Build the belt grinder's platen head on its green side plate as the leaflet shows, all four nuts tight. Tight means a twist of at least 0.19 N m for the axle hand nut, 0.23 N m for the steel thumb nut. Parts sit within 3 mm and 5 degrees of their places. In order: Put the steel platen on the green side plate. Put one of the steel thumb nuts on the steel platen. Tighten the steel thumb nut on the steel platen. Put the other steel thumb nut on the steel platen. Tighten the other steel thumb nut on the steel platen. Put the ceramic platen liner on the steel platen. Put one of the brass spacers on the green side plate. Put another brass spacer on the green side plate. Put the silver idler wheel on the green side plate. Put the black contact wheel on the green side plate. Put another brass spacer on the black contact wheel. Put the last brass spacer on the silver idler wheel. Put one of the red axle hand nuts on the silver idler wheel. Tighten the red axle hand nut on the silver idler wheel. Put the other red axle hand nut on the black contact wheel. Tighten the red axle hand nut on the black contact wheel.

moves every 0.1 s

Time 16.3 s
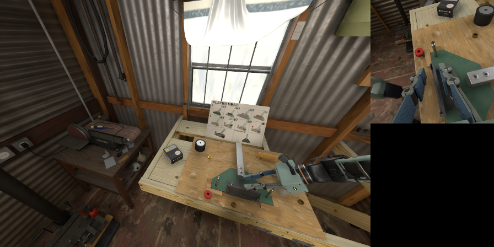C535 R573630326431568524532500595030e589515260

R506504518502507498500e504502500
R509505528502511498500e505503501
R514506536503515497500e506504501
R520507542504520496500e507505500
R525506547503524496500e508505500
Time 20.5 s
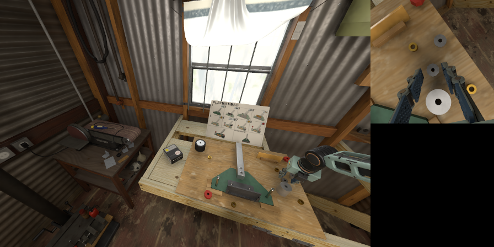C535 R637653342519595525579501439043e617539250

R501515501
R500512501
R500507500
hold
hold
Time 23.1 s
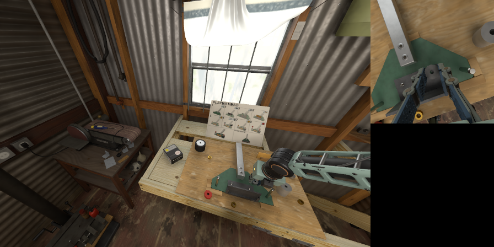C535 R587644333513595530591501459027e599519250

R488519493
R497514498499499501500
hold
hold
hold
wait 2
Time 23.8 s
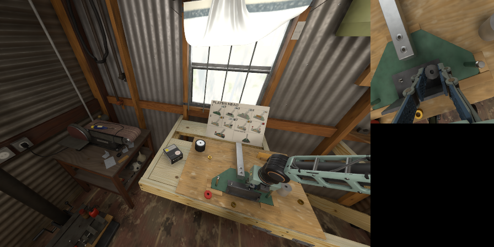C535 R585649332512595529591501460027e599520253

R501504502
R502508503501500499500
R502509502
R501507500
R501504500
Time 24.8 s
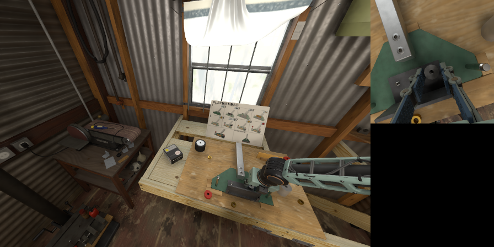C535 R586653333512595530592501460041e601522256

hold
hold
hold
R500499500499502501500
R500499501497504502500
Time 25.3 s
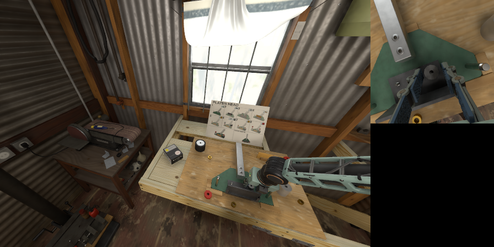C535 R586653333512595529591501458043e601522256

R500499501494507504500
R501498502492509505500
R500498502491511506500
R500499502491512506500
R500500502491512506500
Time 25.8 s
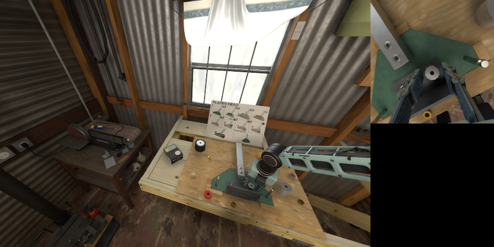C535 R586652334506599511581502441043e604527260

R500500501491511507500
R500501501492509506500
R500501501494507504500
R500500501497504502500
R500500500
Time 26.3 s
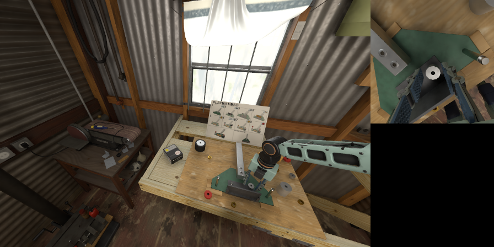C535 R586652334499600500572501431043e608533264

hold
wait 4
R501500500
hold
hold
hold
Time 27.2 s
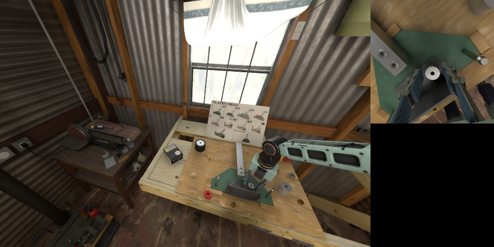C535 R586652334499600500572501431043e608533264

R500500500500494500494
R500500500500488500500
R500500499500486500500
R500500499500486499500
R500501499500485499500
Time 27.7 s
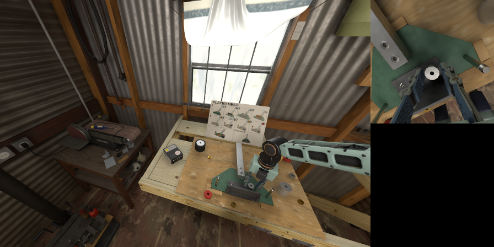C535 R586652334499600500584501446037e610534263

R499501499500486500480
R500500500500491500500
R500500500500498500500
R500500500499509500500e500500501
R500500500500520500500
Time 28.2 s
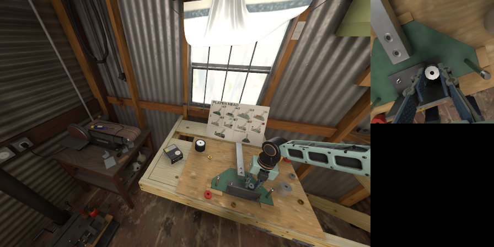C535 R586652334499600500589501454027e611535263

R500500500500535501500
R500500500500547501500
R500500500500553501500
R500500500500554501500e483486506
R500499501500554501500
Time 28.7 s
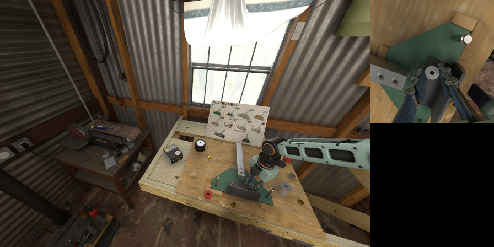C535 R586653333499600500523500403027e603528266

R500499501500553501500
R500499501500553501500
R500499501500552500500e483489505
R500499501500554500500
R500499501501553501500
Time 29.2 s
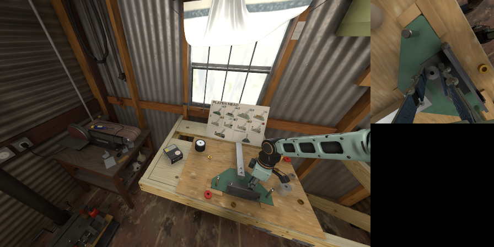C535 R586653334499600500430499429027e593522270

R500499501501554501500
R500499501500554501500
R500499501500553501500
R500499501500553501500
R499499501500553501500
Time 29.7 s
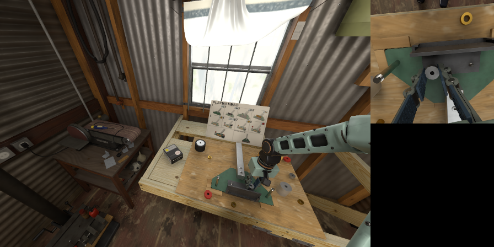C535 R586653333500600500403500523027e582517274

R499498502501552502500
R499498502501553502500e489496504
R499498502501553502500
R499498502501552502500
R499498502501553502500
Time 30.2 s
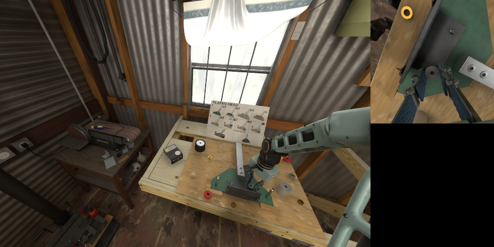C535 R586653333499600499468501595027e574515278

R498498502501554501500
R498498503501554501500
R498498503501554501500
R498498503501553502500
R498498503501553502500
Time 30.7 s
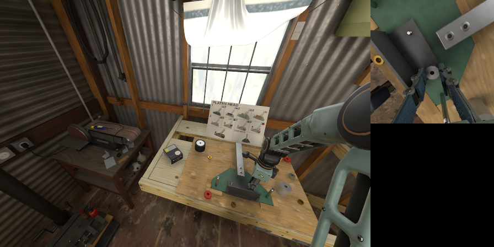C535 R586653333499600499564501577027e565514281

R498498503501552501500e489500503
R498498504501552501500
R498499504501554502500
R498499504501553502500
R498499504500549502500e479502509
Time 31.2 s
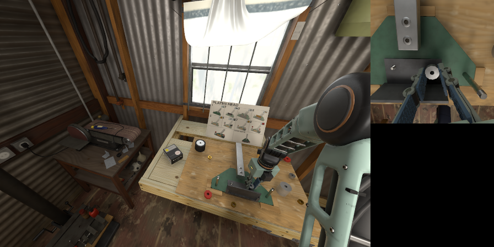C535 R586653333500600499599500486027e558514284

R498499504501531502500e483502507
R498499504501511501500
hold
hold
R498499504501496500510
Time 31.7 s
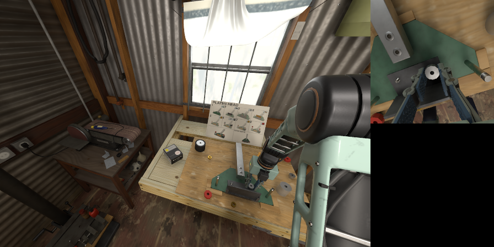C535 R586653333500600499591500459027e553515287

R498499504501490500500e499500500
R498499503501472500500e502499498
R499500499500454500500
R500500498500447499500
R501500499501446499500
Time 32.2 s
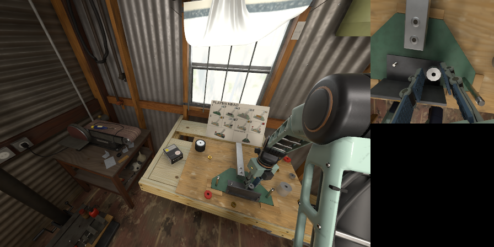C535 R586653334500600500598501519037e556515285

R500500500501446499500
R500500499500446499500
R500501499500446499500
R500500500500445499500
R500500500500446499500
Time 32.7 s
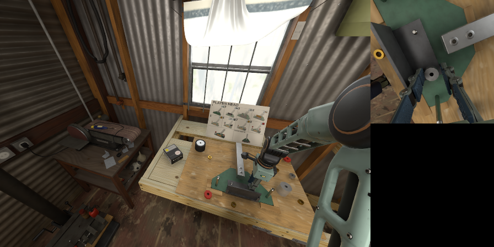C535 R586653334499600500533500594037e564514281

R500500500500446498500e517501493
R501500499500445498500
R501500499500446499500
R500501500500447499500
R500500500500445499500
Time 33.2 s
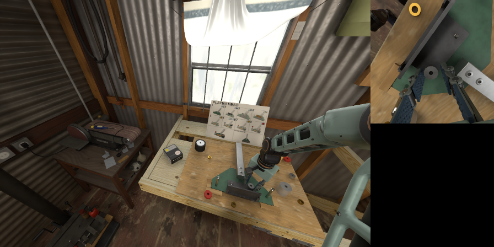C535 R586653334499600500436499577037e572515278

R500500500500446499500
R501500500500446499500
R500500500500446499500
R500500499499446499500
R500501499499446499500
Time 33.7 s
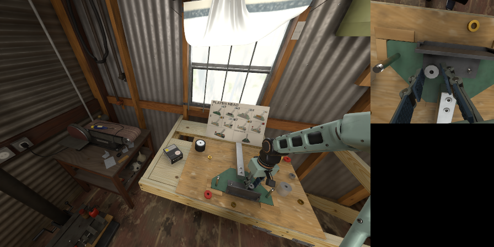C535 R586653333499600500401499484037e580516274

R500501500500446499500e520507493
R500500500500446499500
R501500500500445499500
R500501499500445499500
R500501499500447499500
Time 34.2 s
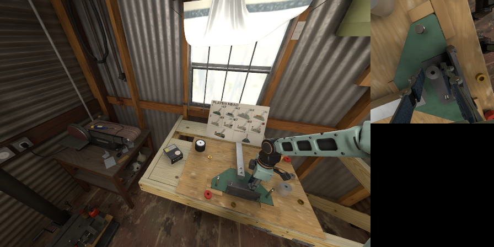C535 R586653334499600500464500407037e591520270

R500500499500447500500
R500500500500446500500
R501501500500446499500e522514493
R500501500500445499500
R500500500500445499500
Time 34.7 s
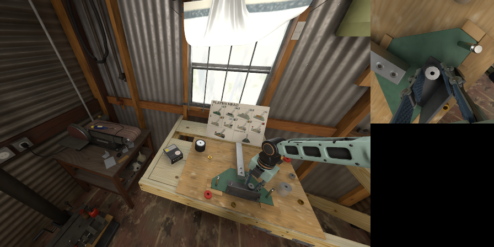C535 R586653334499600500561501421037e602527266

R500500500500449499480
R500501499500470500500
hold
R500500500500508500500
R500500500500520500500
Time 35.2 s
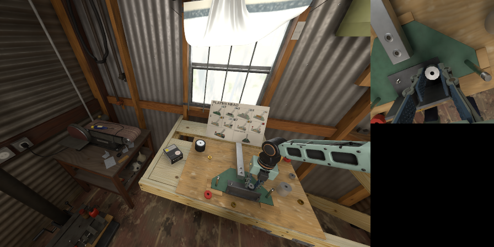C535 R586653334499600500589501455028e606530265

R500500500500535500500
R500500500500548501500e485489506
R500500500500552501500
R500500500500553501500
R500500501500553501500
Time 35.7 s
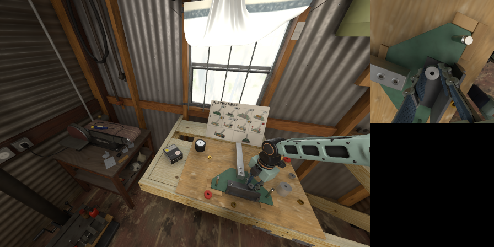C535 R586653333499600500524500403028e597524268

R500500501500553501500
R499499501500554500500
R499499501500554500500
R500499501500553501500
R500499501500553501500e485494505
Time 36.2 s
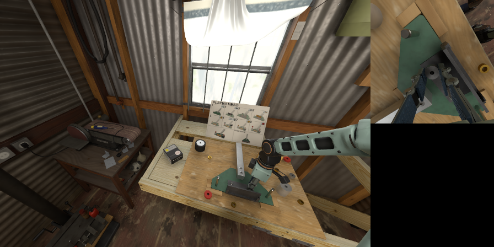C535 R586653333499600500430499429027e587519272

R500499501500553501500
R500499501500554501500
R500499501500553501500
R500499501500552501500
R499499501500553502500
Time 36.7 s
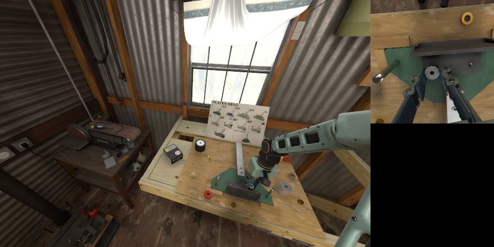C535 R586653333500600499403500523027e577516276

R499499501501553502500
R499499502501553502500
R499499502501552502500
R498499502501554502500
R498499502501553502500
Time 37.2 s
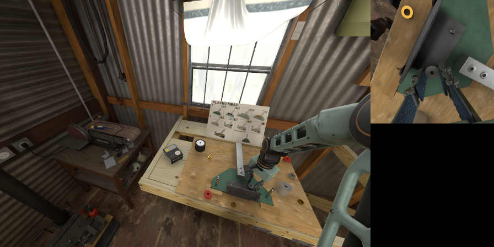C535 R586653333500600499467501594027e569515280

R498499502502554502500
R498499503501553501500e489498503
R497499503501554501500
R497499503501553501500
R497499504501552502500
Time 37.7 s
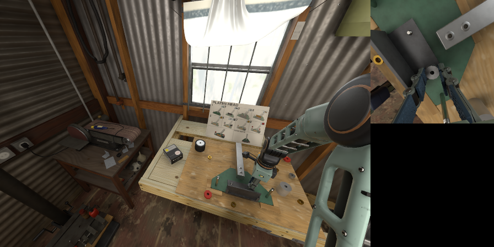C535 R586653333500600499564501577027e561515283

R497499504501553502500
R497499504501553502500
R497499504501553502500
R497499504501553502500
R497499504501549502500
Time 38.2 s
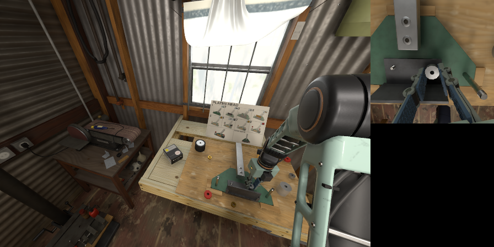C535 R586653333500600499599500486027e553515287

R498499504501530502500
R498499504501510501500
hold
hold
R498499504501496501510
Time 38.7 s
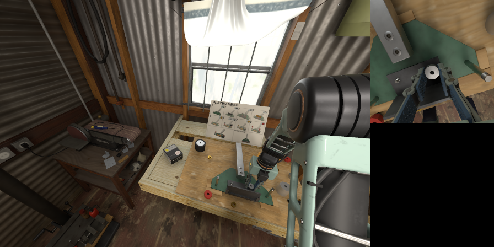C535 R586653333500600499591499459027e551516288

R498499504501490501500
R498499504501472501500
R499501500500455500500
R501501499501446499500
R501500499501445499500
